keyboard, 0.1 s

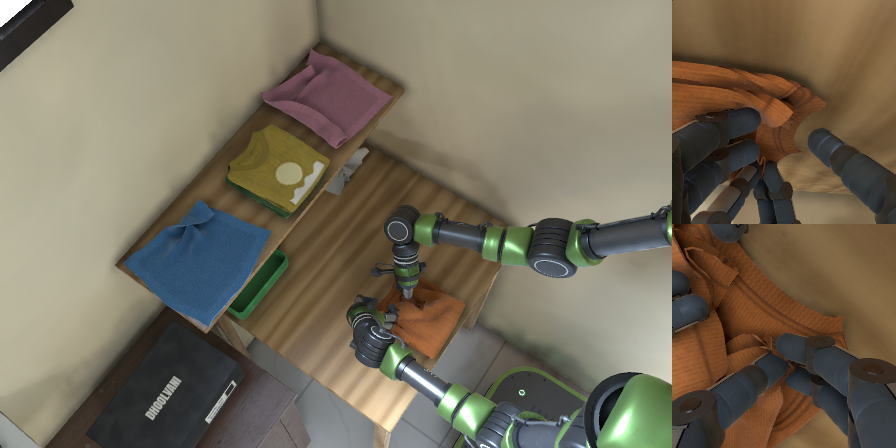R 108 1654 627, 0 100 0, -15 0 99, 0, tips 0 -6 146, 12 4 147, -12 6 148. L 49 1662 577, 36 79 50, -81 0 58, 30, tips 0 24 146, 12 -23 146, -12 -23 147. Base. Camera 2493, -4 90 44, 100 4 0

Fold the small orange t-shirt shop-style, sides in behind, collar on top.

R> r2 w1 L> index 0 0 1
